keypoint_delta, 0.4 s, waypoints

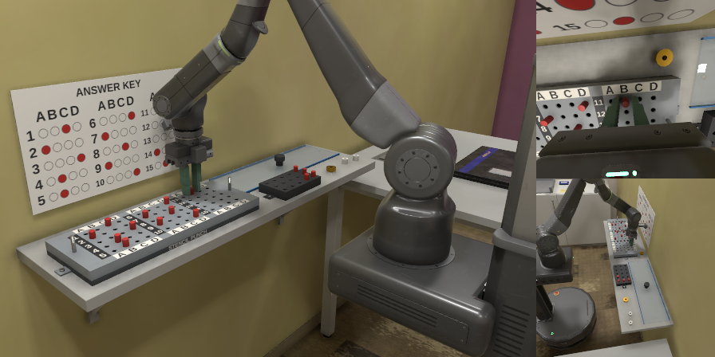R -184 450 1098, 0 100 0, 66 0 75, 22. Base. Camera 498, 0 36 93, 100 -1 0

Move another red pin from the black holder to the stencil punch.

R502483500497499497503499504
